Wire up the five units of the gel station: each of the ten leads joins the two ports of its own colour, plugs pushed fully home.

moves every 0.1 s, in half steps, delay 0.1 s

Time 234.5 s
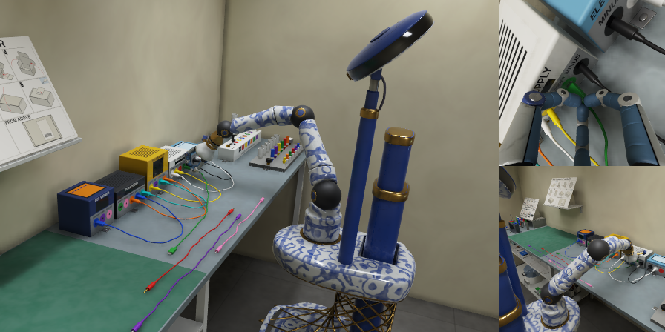C519 R449682752444580519579559483005t500490631i508508633m491507633e561609725

R485502504t500505497i489491491m512492491
R479502508t500512491i480486481m521487480
R475500509t500518486i473481469m528482468
R475498507t500514488
Rt500513489m529483469
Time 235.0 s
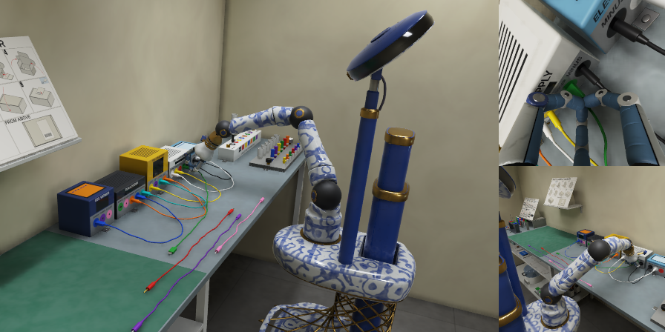C519 R448682753444581519579559483001t500496628i508507632m490506632e559610725

R477500507
hold
Ri472481469
Rm530482468
Rt500512488
Rm530481468
Ri472480469
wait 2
R490502503t500510491i474482474m528483473
R500502500t500509492i475482476m526483475
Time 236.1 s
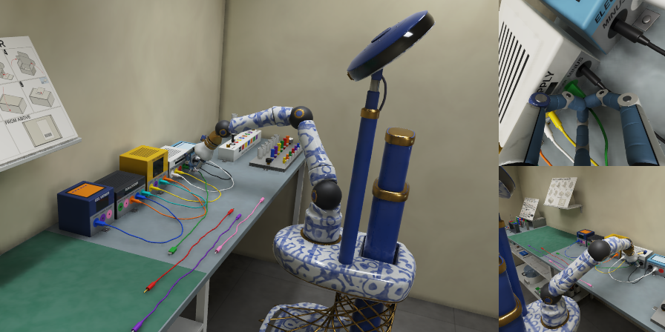C519 R448682753444581519579559483001t500498628i508508632m490507633e559610726

R500502500t500505495i481486483m521487482
Rt500497500i494495493m508496493
R496500500t500491503i504501499m498502498
Rt500491503i505502499m496503499
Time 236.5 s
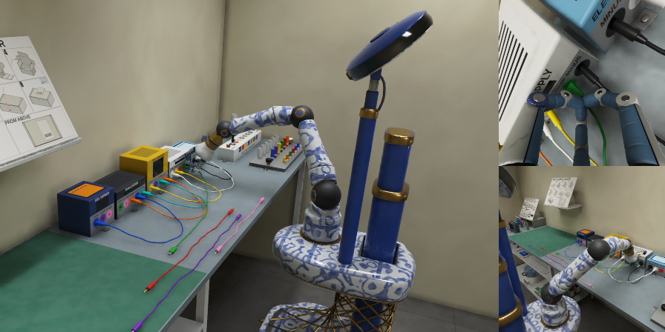C519 R449682753444580519579559483000t500495629i507505633m491504633e560609725

Ri506502500m496504500
Rt500497502m497502501
Rm499501501
Rt500499500i505502501m499500500
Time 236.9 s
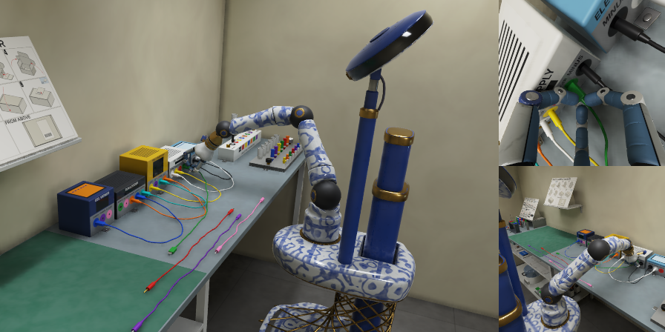C519 R448682752443580519579560483012t500486633i511507631m487508633e560609725

R504500500t500499500i505502502
R506500499t500498500i507503503m498501500
R510500499t500498500
R510498499t500497500i507504502m498501500
R510482497t500496500i508505502m497502500
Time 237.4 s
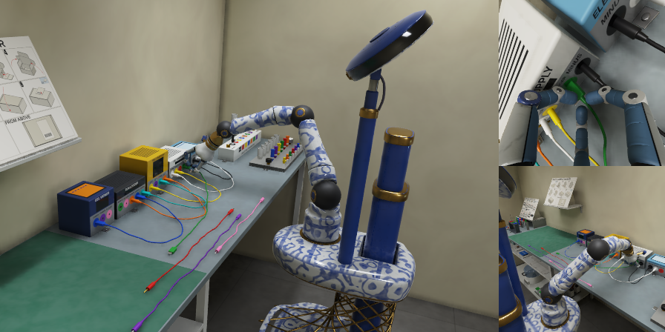C519 R449682752443580519578560483016t500484633i514507632m486508633e561608725

R509466491498502500500t500497500i508505502
R508458467488512501500i505503501
R505460438476522499500i498500500
R504472414466532498500i495498499
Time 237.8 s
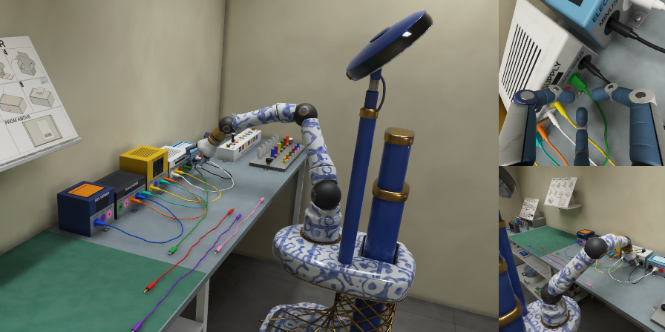C519 R451677750444580519578559480026t500480633i522512634m483510633e564605722

R504486398460538497500
R503494390460542495500
R503498390460542495500
R503500390461542493500
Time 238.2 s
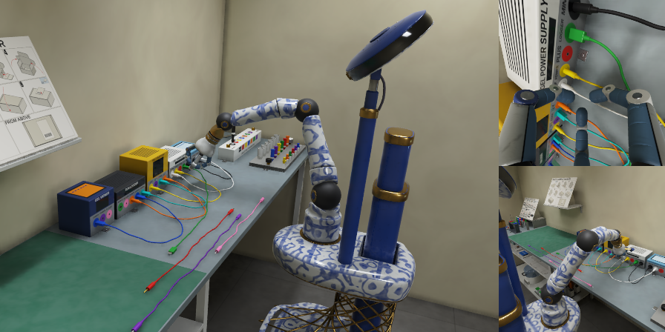C519 R452672727449585511566547442024t500480633i518510633m483510633e562598711

R505500390461542491500
R503498390463544492500
R503500390463544490500
R503500390463544490500
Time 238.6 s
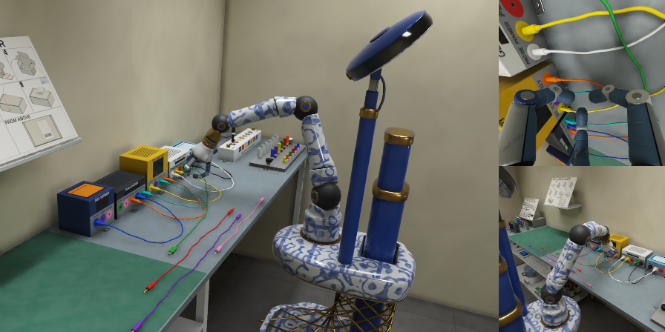C519 R453672702455590502543523413024t500480633i517510633m483510633e559594701

R505500390465544488500
R505500390465544486500
R503500392467546486500
R503498390468546484500
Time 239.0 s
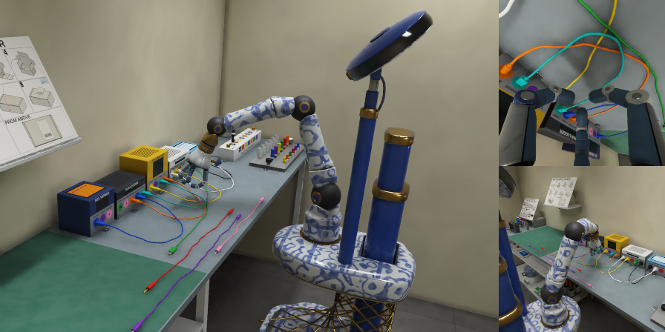C519 R454672680461592493515499401024t500480633i517510633m483510633e555593693

R503498390468546482500
R503500392470546482500
R503500390470546482500
R503500390470546480500
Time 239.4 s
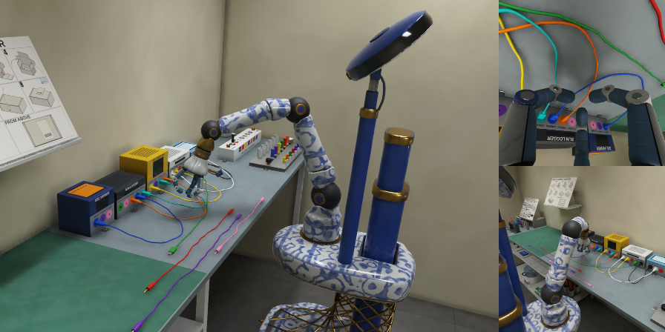C519 R455672652469594482473474407024t500480633i517510633m483510633e550594686

R503500392472546479500
R505498392473546477500
R505498390473546475500
R505502392475546475500
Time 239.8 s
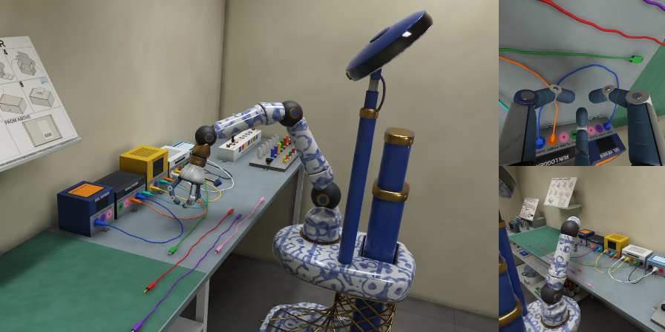C519 R456672627476593472438464430024t500480633i517510633m483510633e542596678

R503506392477546475500
R502522398477546473500e458530467
R503540410477544471500e457534471
R502548436482532480500
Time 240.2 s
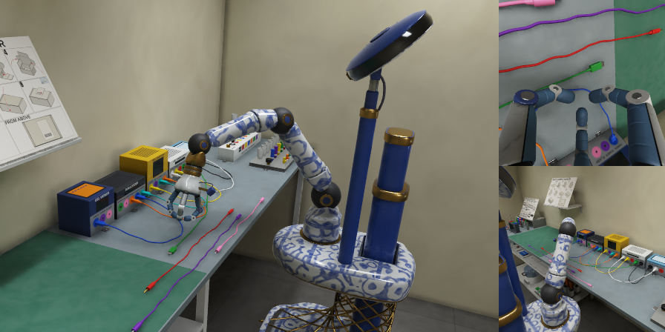C519 R456673605483592465414468459024t500480633i517510633m483510633e533602670

R501548462489520489500
R500538486
R500526498498502498500
R502514502
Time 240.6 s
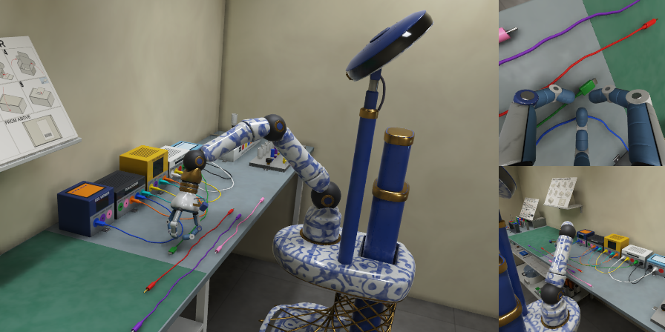C519 R457684592487590458404478482024t500480633i517510633m483510633e528607665

R500506502
hold
hold
hold
R495506495
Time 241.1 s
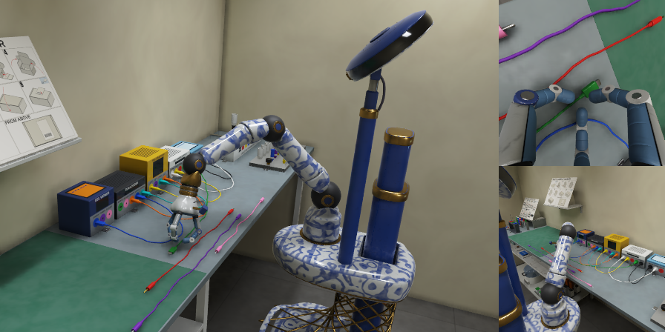C519 R457687593488590458404478482024t500480633i517510633m483510633e527607666

R489514491500500502500
R491518491
R495518495
R496516498
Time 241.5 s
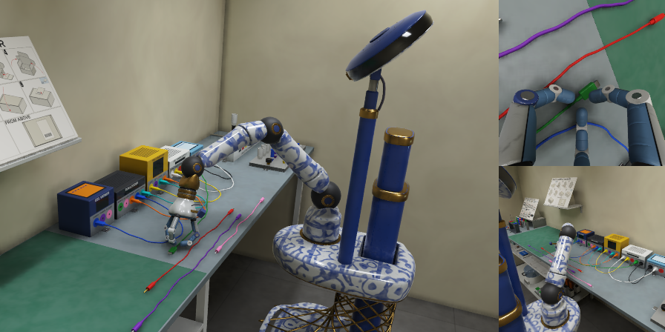C519 R455689591487590458404478482024t500480633i517510633m483510633e526609664

R498512500500498500500
hold
hold
Rt500501501i497498500m502498501
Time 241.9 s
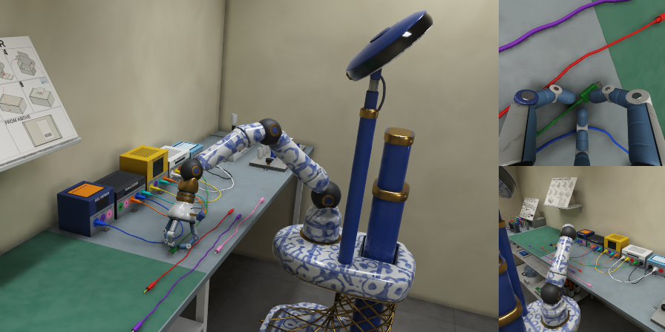C519 R455691591487590458404478481023t500481632i517510633m483510632e524610664

Rt500504501i495497500m504497501
Rm504497500
Rt500504501i495497500m504497500
Rt500504500i495497500m504497500
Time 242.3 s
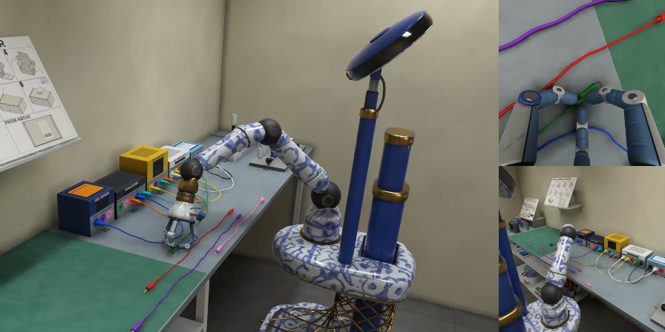C519 R455691591487590458404478481015t500484632i514508633m487508633e524610664

Rt500504500m504498500
Rt500501499i498499498m501499499
Rt500502498i495497496m504498497
hold
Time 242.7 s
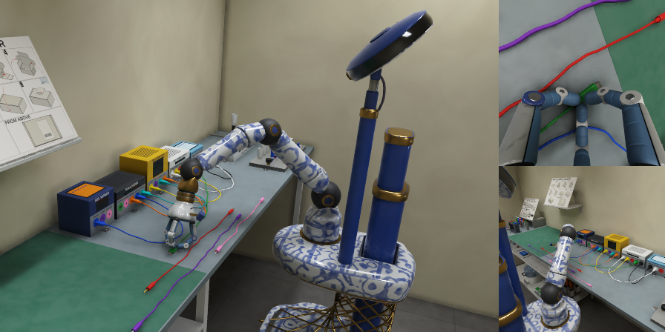C519 R455691591487590458404478481008t500488632i511506632m490506632e524610664

Rt500502499i496498499
hold
R502496500i499499501m503498498
R502490500
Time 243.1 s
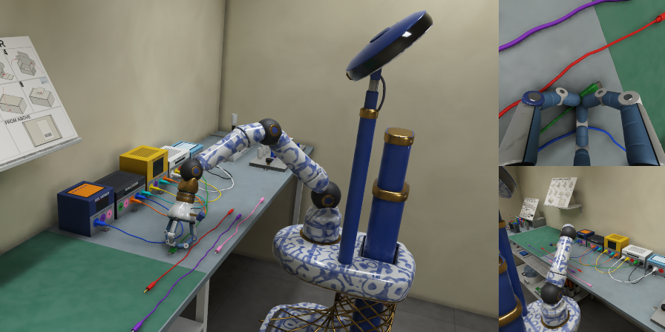C519 R455691591487590458404478481005t500488632i508505630m491505632e524610664

R500484500i500500502
R500482500m502498499
R500480500i499500499
R500478500
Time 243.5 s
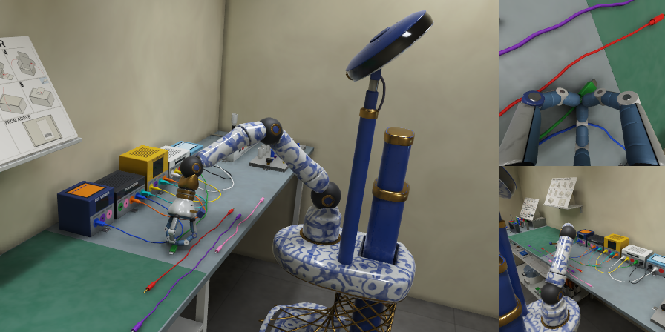C519 R455688591487590458404478481004t500489632i508504632m492505632e525609664

R500478500
R500480500
R500486500
hold
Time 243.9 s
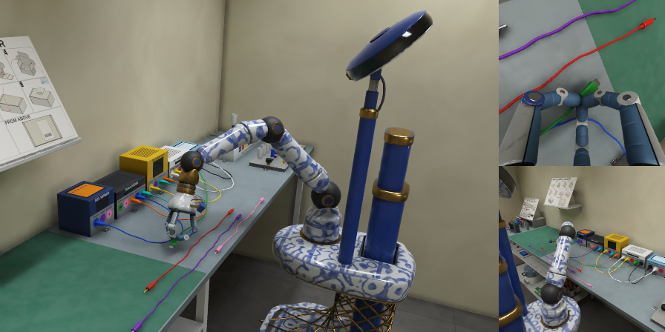C519 R455684591487590458404478481003t500489632i507504630m492505632e526608664

hold
hold
R500486500504512498500
R498472504506524497500
R490464515509536495500
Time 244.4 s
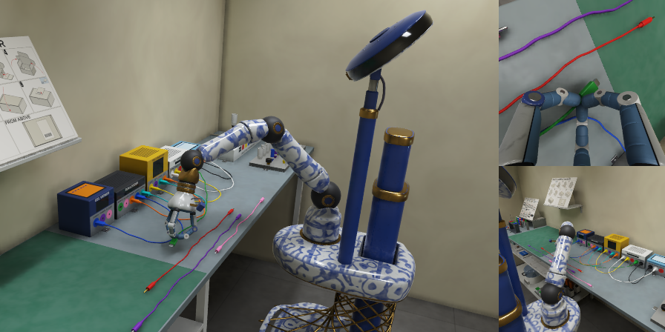C519 R455682591486590459404479485003t500489632i507504630m492505632e527607663

R477464527509544495500
R467470536509550495500
R463480544508552497500
R460488546508550499500
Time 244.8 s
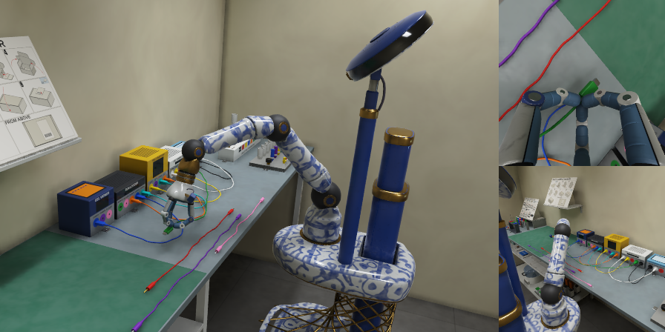C519 R450675597479593471403482515003t500489632i507504630m492505632e531605659

R460494546506550501500
R460498546504552502500
R458500547503552506500
R458502549503552508500
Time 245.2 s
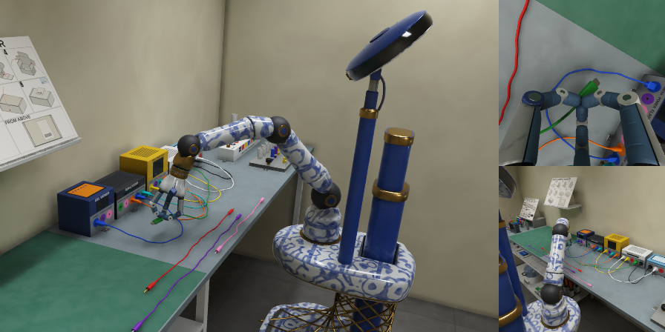C519 R441673607470594485416481551003t500489632i507504630m492505632e531606655

R460500550503550508500
R460500548501550510500
R458502547498550514500
R460504546498550516500t500502499i499499500m502498498
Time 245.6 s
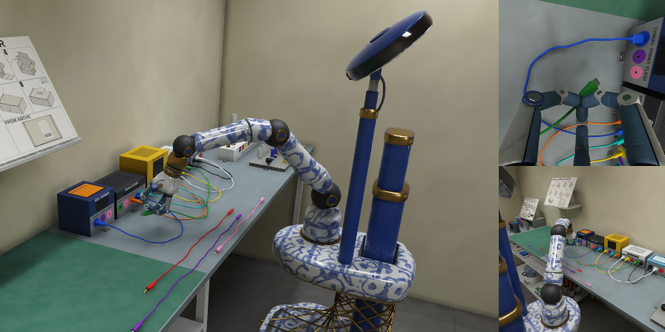C519 R431673619461592500443476579003t500489632i507504630m492505632e530608652

R460506548498550518500m503498498
R460514546496548520500
R459524543494544519500
R460530535496532514500
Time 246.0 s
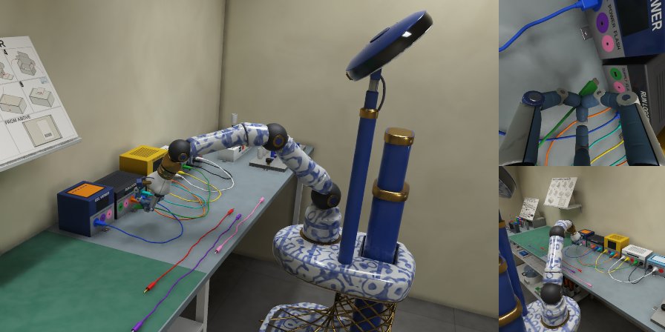C519 R423674629453587513475473593003t500489632i507504630m492505632e528611648

R463532526499518508500
R472526515499508506500
R483516508m502498499
R492508503
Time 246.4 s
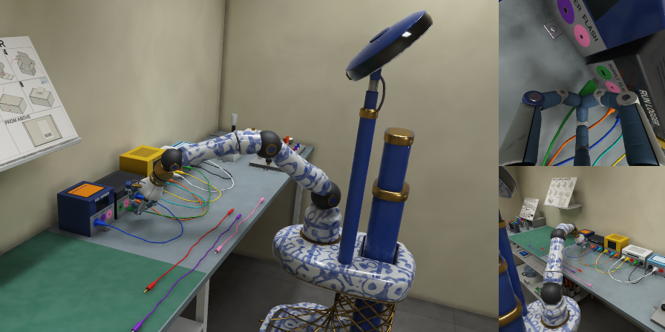C519 R414681636449583521498474597003t500489632i507504630m492505632e523617646

hold
R500502500
R500500500
hold
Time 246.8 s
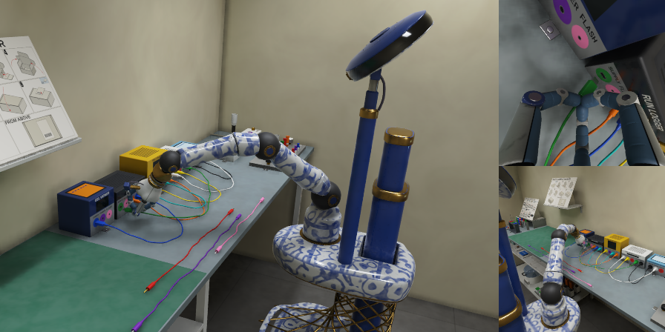C519 R413683636448583521498474597002t500489632i507504631m492505632e522618646

hold
hold
R496496502500508502500
R492494501500514502500
R492494499500512502500
